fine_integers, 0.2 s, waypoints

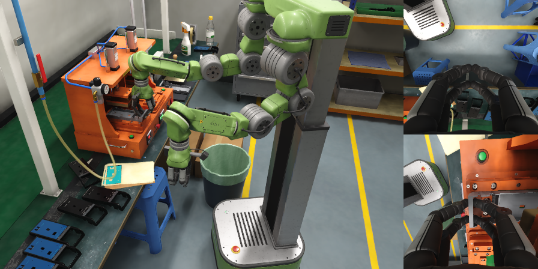R 558 -169 165, 0 2 -100, 94 -35 -1, 1, tips 18 -8 145, 18 9 146, -18 9 146, -18 -8 145. L 431 343 217, 0 0 -100, 34 94 0, 0, tips 18 8 146, 18 -5 146, -18 -6 146, -18 7 146. Base. Camera 475 1178 1010, -11 -80 -58, -99 12 2
55835,-16904,16509,-25721,-17812,-127,145,1845,-848,14529,1842,896,14595,-1842,894,14551,-1842,-843,14535,43060,34316,21672,5459,30889,20,0,1842,809,14569,1842,-492,14581,-1842,-647,14607,-1842,655,14597,0,0,0

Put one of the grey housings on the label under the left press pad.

55799,-16845,16437,-25788,-17857,-198,228,1845,-968,14550,1842,1019,14616,-1842,1018,14572,-1842,-954,14544,43061,34299,21674,5263,30957,79,0,1842,557,14444,1842,-75,14385,-1842,-364,14456,-1842,324,14432,-51,18,-1
